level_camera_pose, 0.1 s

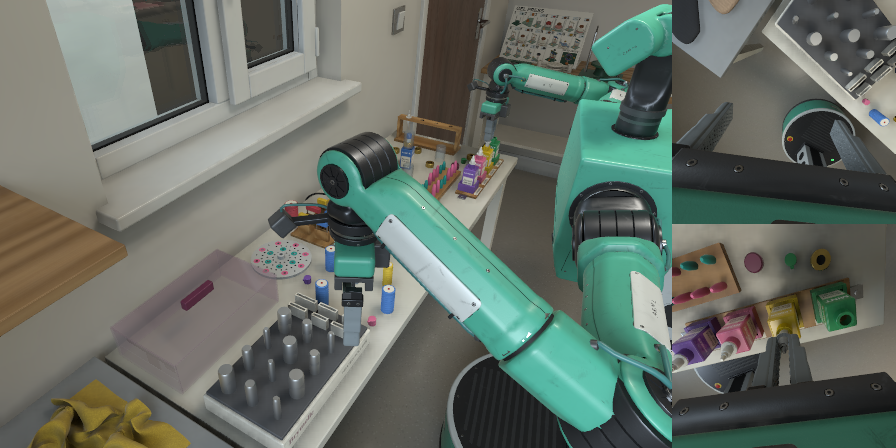R 495 653 1459, -1 100 -1, 61 2 80, 11. L 21 468 490, -2 100 -1, 3 1 100, 110. Base. Camera 783, 0 56 83, 100 0 0
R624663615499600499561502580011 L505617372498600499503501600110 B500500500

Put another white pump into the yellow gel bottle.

R624667615499600499561502580008
